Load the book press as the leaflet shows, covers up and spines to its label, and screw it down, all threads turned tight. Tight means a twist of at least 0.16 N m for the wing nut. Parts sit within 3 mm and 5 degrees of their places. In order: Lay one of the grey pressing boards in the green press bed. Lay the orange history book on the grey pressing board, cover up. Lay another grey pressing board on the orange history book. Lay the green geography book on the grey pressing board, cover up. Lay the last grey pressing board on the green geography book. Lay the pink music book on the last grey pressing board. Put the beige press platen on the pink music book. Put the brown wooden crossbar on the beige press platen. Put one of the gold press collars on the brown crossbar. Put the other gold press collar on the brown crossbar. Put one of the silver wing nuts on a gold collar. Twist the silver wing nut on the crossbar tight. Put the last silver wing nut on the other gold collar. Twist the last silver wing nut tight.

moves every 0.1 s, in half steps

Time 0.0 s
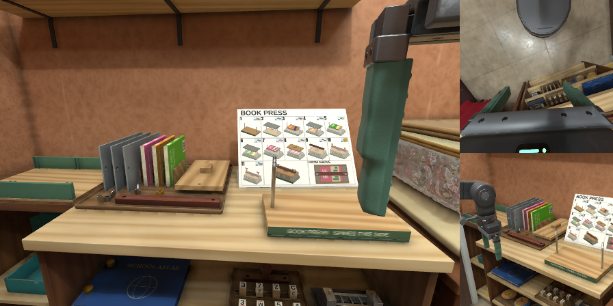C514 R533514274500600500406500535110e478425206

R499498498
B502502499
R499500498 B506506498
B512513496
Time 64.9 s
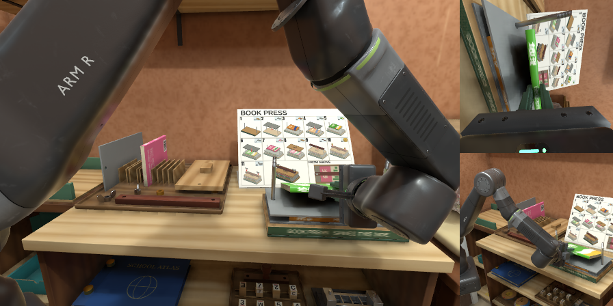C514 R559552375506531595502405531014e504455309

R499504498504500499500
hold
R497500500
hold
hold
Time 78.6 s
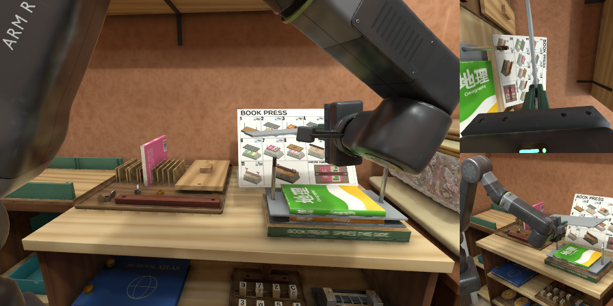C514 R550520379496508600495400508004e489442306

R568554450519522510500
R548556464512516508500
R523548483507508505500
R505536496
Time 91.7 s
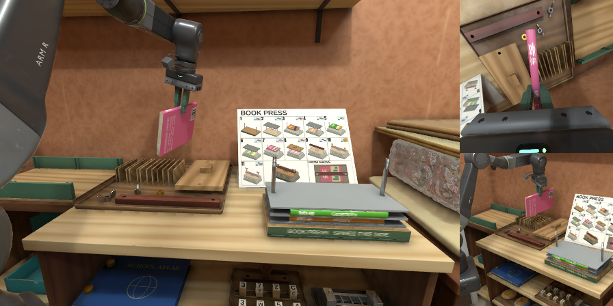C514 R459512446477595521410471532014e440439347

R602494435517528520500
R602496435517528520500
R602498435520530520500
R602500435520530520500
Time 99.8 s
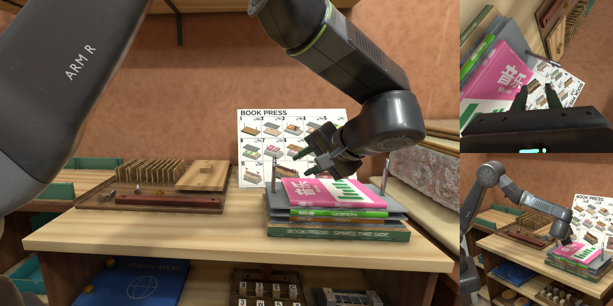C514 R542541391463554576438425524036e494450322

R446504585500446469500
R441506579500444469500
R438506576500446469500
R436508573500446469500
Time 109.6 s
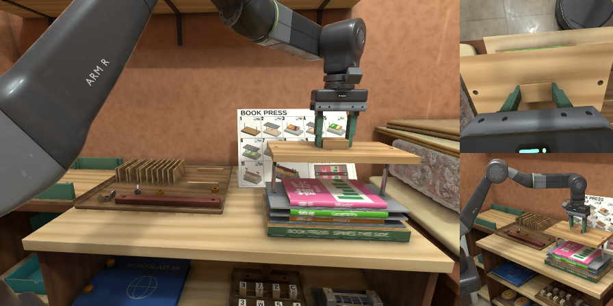C514 R561529387500600500400500506060e483451339

hold
hold
hold
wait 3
R496494501
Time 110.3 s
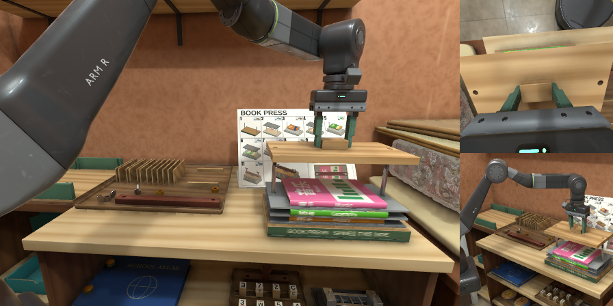C514 R560529387500600500400500506060e483450339

hold
hold
hold
R496500498
R497504500
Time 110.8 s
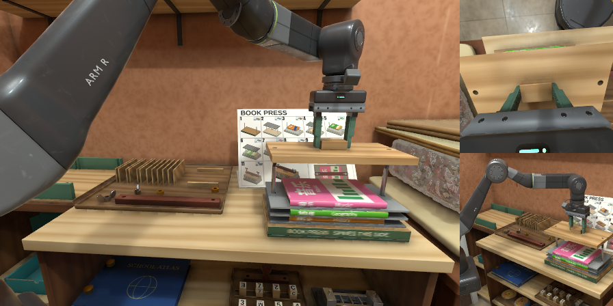C514 R560530387500600500400500506060e483450339

R497504500
R497502500
R496504498
R497504500
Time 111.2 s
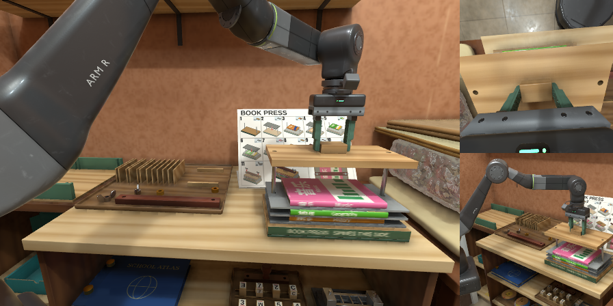C514 R560532387500600500400500506060e483451340

R497502500500502500500
R497500500
hold
hold
hold
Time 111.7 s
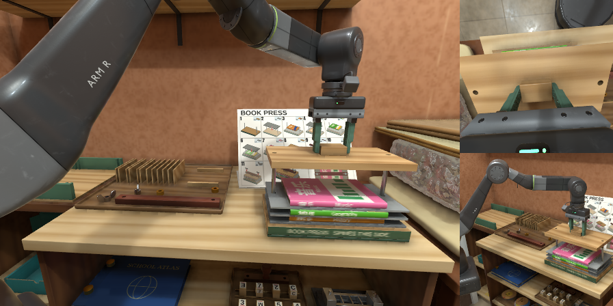C514 R560533387500600499400500507060e483451340

R498512501498500501500
R500530503497500503500
R500544503
R497546500
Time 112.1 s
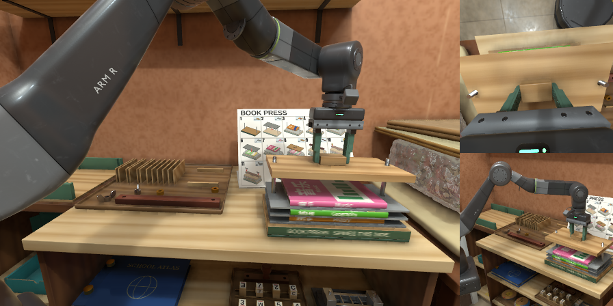C514 R561541387498600498400499507060e485454342

R494550500503500497500
R496548498505502496500
R496538498
R496524498
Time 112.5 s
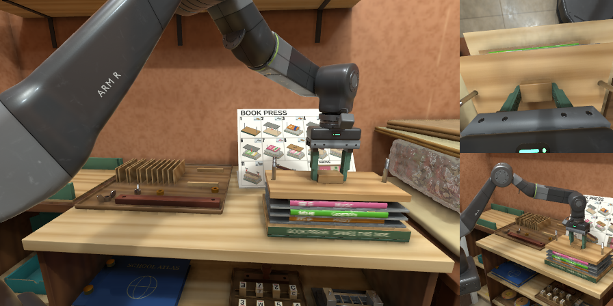C514 R560551387500600500400500507060e487456343

R497508500
hold
hold
R497500500502500499515
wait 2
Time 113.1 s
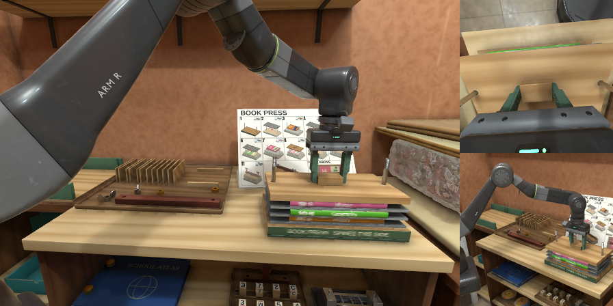C514 R560552387500600500400500507061e487456343

hold
R497500500
hold
hold
hold
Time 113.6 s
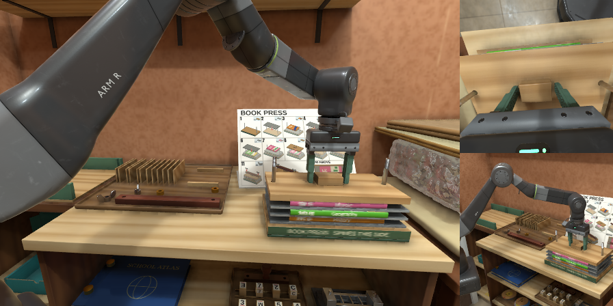C514 R560552387500600500400500507075e487456343

R499472498
R496444501
R485426510500494500500
R468426524500486500500
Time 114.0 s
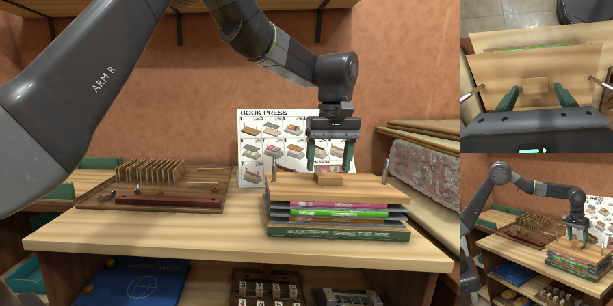C514 R559542388500600500400500505075e484453342

R441442545502476499500
R418460561502466499500
R400476561502458499500
R391488550500454500500
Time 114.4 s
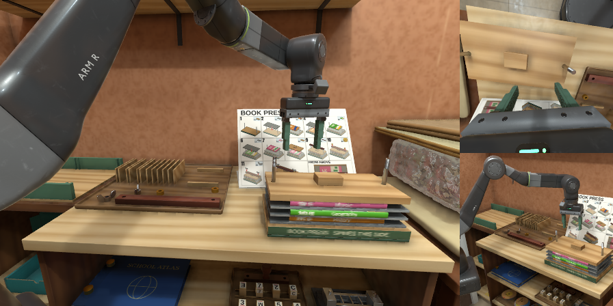C514 R543533400501600501402501481075e473447343

R384494533500452500500
R381502520500452500500
R378504511500452503500
R379506508498450501500
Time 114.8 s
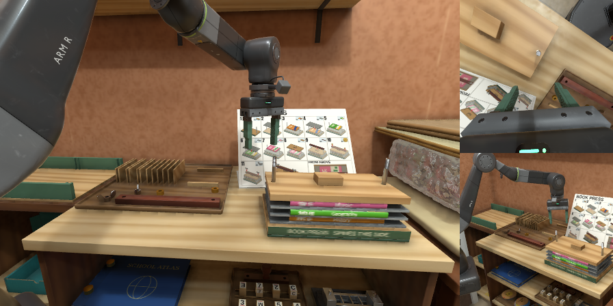C514 R517533406500600501415501447075e459440341

R380508504498450501500
R379508503498452501500
R381508501498452501500
R379510500498450501500
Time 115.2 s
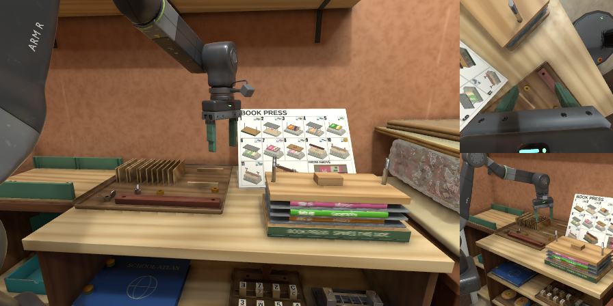C514 R491535407500600500441500419075e446434338

R378510498500450500500
R381508499501452502500
R388508498501454502500
R401508497500458500500
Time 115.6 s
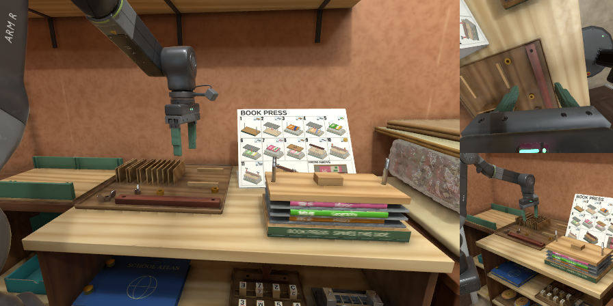C514 R465538408500600500475500403075e436431334

R422506498498468501500
R448504497500478503500
R475502498
R493498498501498502500
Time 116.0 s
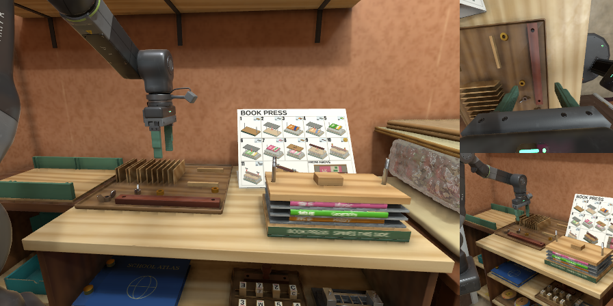C514 R453539408500600500492500400075e431430333

hold
R500498497500500500500
hold
hold
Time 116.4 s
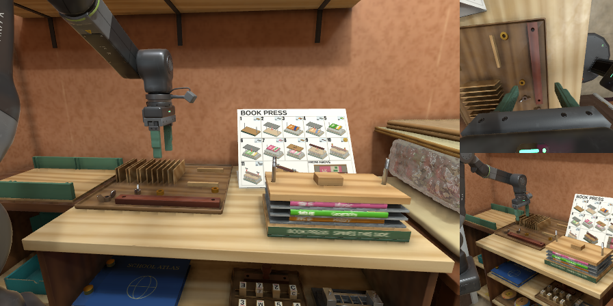C514 R452539408500600500492500400075e431430332

R502500499
hold
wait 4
R503498497
hold
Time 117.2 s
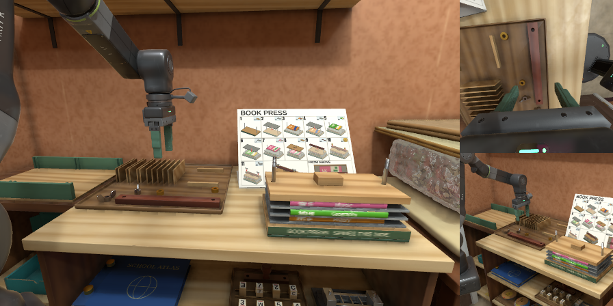C514 R453539408500600500492500400075e431430333

hold
hold
R500500497
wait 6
R500520497500500500470
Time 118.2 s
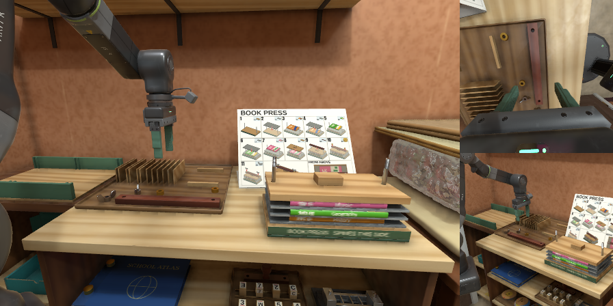C514 R453539408500600500492500400075e431430333

R500546497
R499568498
R499582498
R499588498
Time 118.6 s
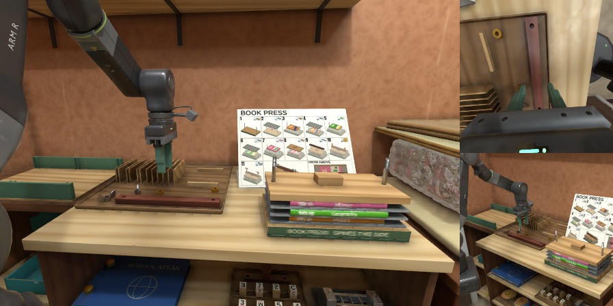C514 R453551408500600499492499400045e432434341

R500588497
R500576497
R500560497
R500542497
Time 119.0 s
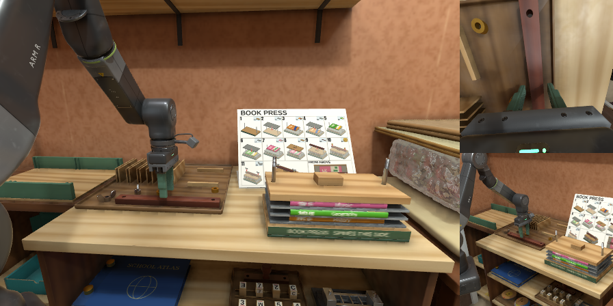C514 R453570408500600499492499400045e432441351

R500528497
R500512497
hold
R500498497
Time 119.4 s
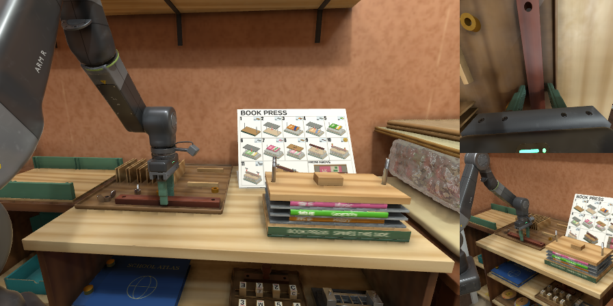C514 R453574407500600500492500400045e433442354

hold
R500500497502500499460
R500498497502500499460
R499498498500500500460
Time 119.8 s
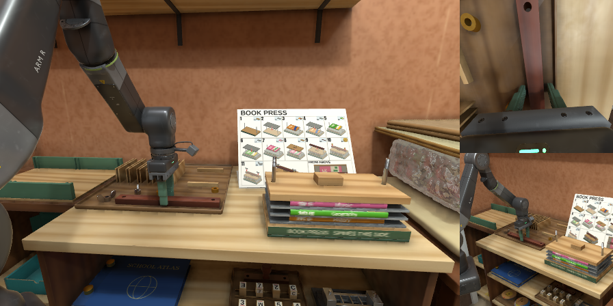C514 R452574407501600500492500400045e432442354

R500498500
hold
R500498497500500500469
hold
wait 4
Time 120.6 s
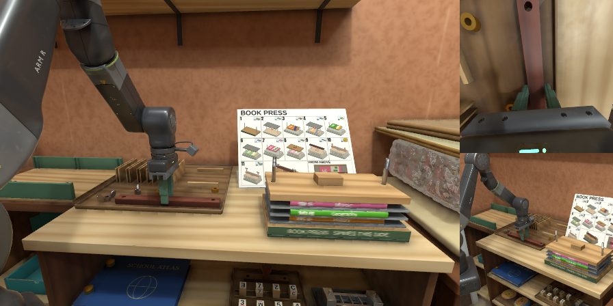C514 R452574407500600500492500400031e432442354

R502472499
R503442497
R517418496
R537408495
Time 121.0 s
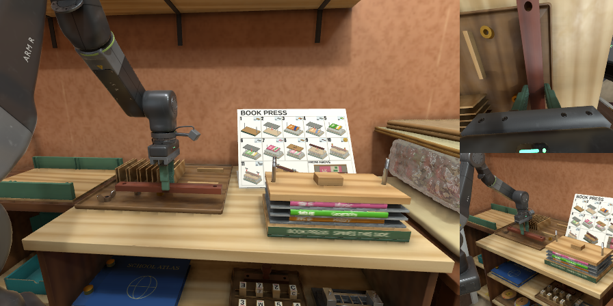C514 R455561407500600500492500400031e433438347

R569414494
R593428492
R607438491499498498500
R612442489
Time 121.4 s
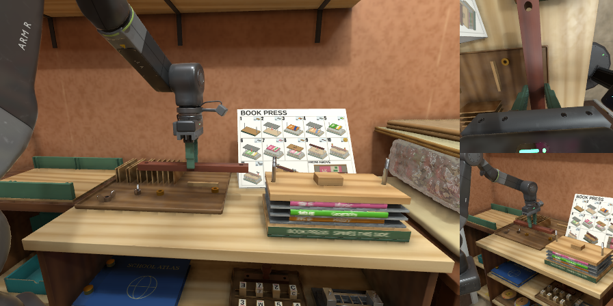C514 R476546406500600499493499400031e440434339

R615448487
R616452486
R616454486
R616456486
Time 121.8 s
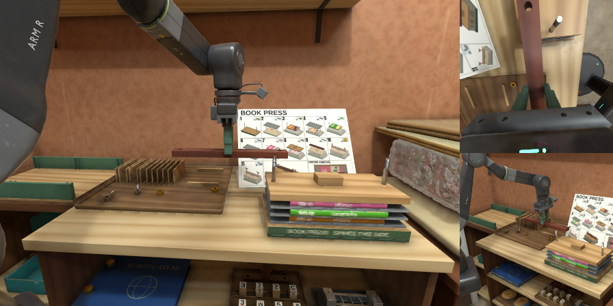C514 R501535403500600499493499400031e449435337

R615458481
R616460476500498500500
R616462473
R616466470
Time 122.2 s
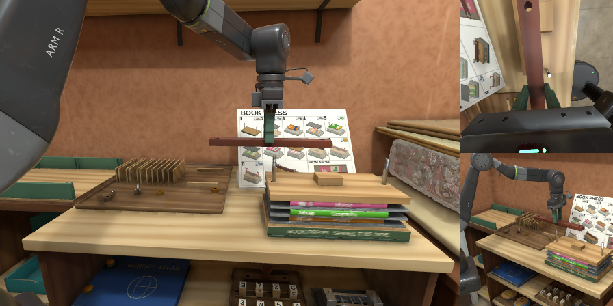C514 R527527397500600499494499400031e461438337

R616468467
R615472466
R609480465
R601492467
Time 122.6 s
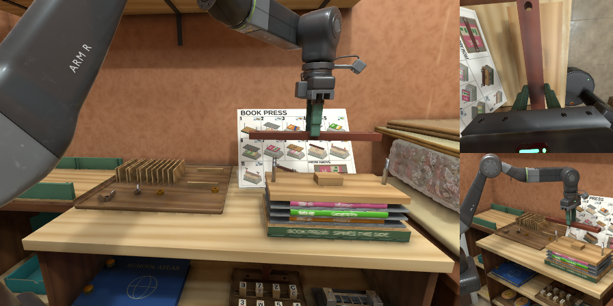C514 R552522389500600499494499400031e475445338

R573514475502502499500
R540532485
R513536494
R502532499
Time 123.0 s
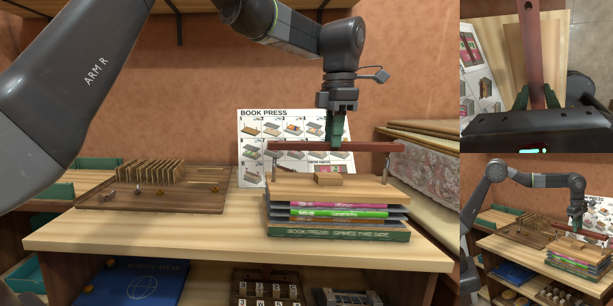C514 R560529387500600500493500400031e483450339

R497518500
hold
R496498498
hold
hold
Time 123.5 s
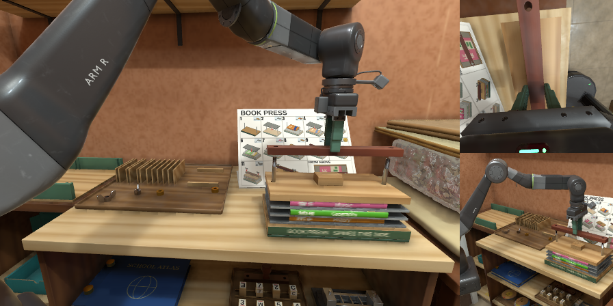C514 R560531387500600500493500400031e483450339

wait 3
R496496501
hold
hold
R497498500
hold
hold
R497502500
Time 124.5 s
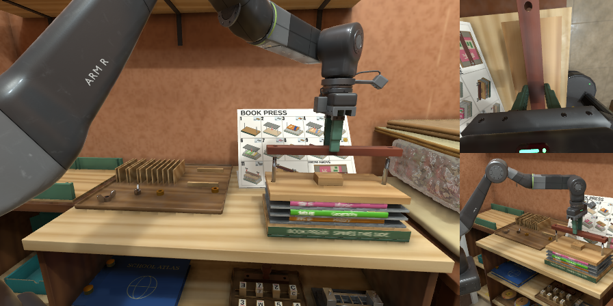C514 R560531387500600500493500400031e483450340

R499506498
R500506500
R497506500
R497506500
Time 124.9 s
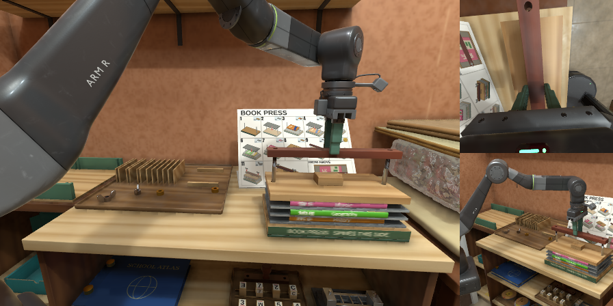C514 R560533387500600500493500400031e483451340

R497506500
R499506498
hold
hold
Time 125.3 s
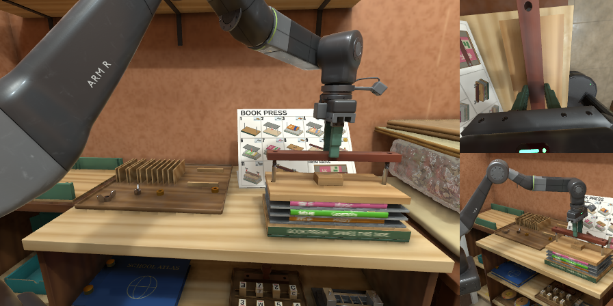C514 R560534387500600500493500400031e483451340

R496498498
hold
hold
R501508502497500503500
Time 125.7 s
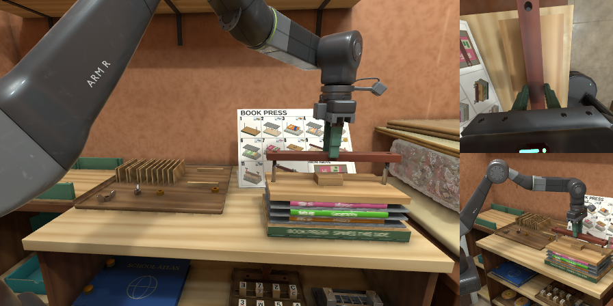C514 R560535387500600500493500400031e483451340

R501520502495500504500
R498526501
R500522500
R499520498502500499500
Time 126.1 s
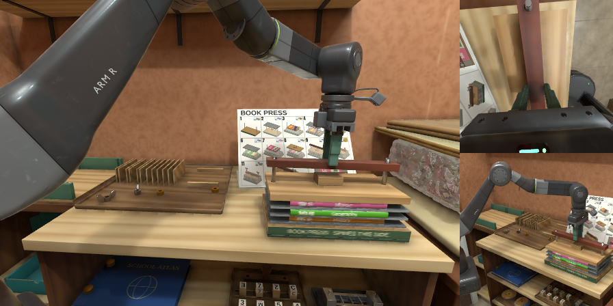C514 R560540387498600498494498400031e485454342

R499520498503500497500
R496516498502500496500
R496512498503500497500
R496506498502500499500
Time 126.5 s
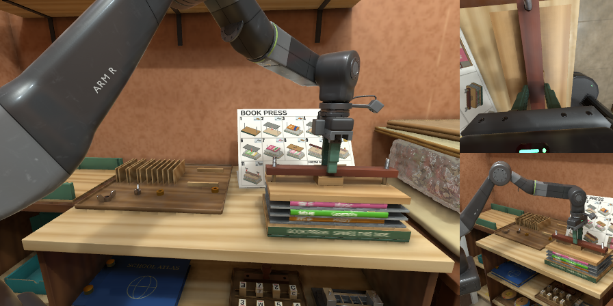C514 R560544387500600500494500400031e485454342

R499500498
hold
hold
R499498498500500500514
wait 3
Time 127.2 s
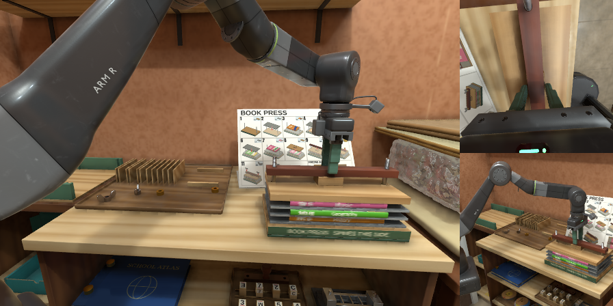C514 R560544387500600500494500400045e485454342

hold
hold
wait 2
R497472500
R493444501
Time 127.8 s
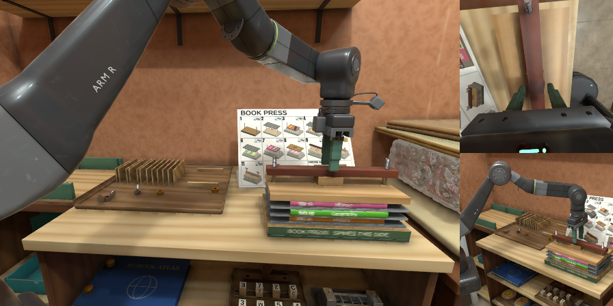C514 R560540387500600500494500400045e485453342

R478432511
R459440526500502500500
R431464545500506500500
R407492560500508500500
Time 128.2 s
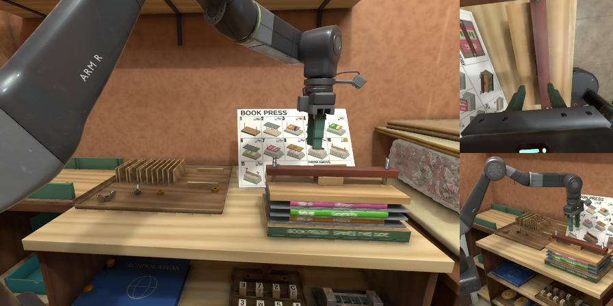C514 R549531395500600500491500400045e478448341

R394510563500508500500
R393516559500508500500
R391522550500508500500
R390528543500508500500
